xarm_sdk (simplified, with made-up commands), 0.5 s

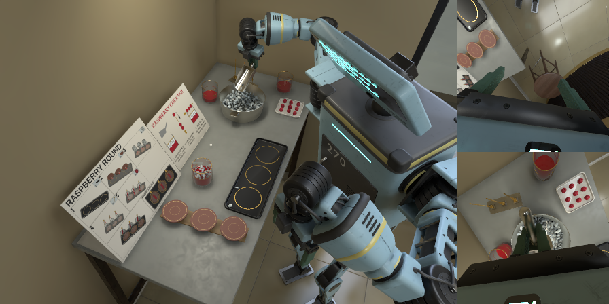R 35 -717 1081, -27 -12 -95, -45 89 1, 15. L 440 180 1249, 0 0 -100, 1 100 0, 110. Base. Camera 748 464 1970, -30 -61 -74, -90 44 1
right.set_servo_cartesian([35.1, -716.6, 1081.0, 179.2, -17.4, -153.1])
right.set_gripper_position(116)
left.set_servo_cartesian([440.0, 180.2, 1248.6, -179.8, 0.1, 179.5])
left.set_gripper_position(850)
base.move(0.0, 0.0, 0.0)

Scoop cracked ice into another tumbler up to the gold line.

right.set_servo_cartesian([31.6, -718.1, 1077.3, 179.2, -17.7, -153.1])
right.set_gripper_position(0)
left.set_servo_cartesian([439.9, 180.3, 1248.1, -179.8, 0.1, 179.5])
